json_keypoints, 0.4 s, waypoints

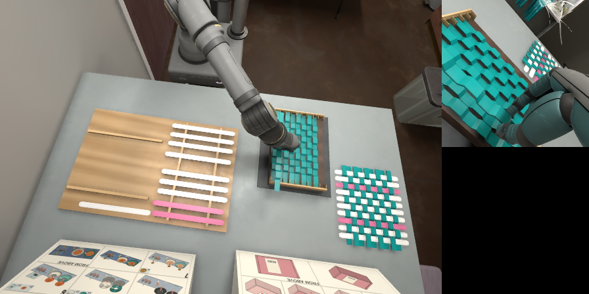R 481 320 91, 0 0 -100, 4 100 0, 5, tips 12 26 104, 13 51 105, 5 37 61. Base. Camera 710 133 690, -33 1 -94, -10 99 5
{"arm": {"points": [481.5, 320.2, 211.1, 480.7, 307.4, 91.2, 481.7, 332.7, 91.1], "thumb": [12.4, 26.0, 104.4], "index": [13.0, 50.9, 105.4], "middle": [5.2, 36.8, 60.5]}, "base": [0.0, 0.0, 0.000]}

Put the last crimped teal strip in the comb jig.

{"arm": {"points": [455.2, 453.0, 200.5, 454.4, 441.7, 80.6, 455.4, 463.5, 80.5], "thumb": [12.5, 28.3, 103.8], "index": [13.0, 48.9, 104.8], "middle": [5.2, 36.6, 60.3]}, "base": [0.0, 0.1, 0.000]}
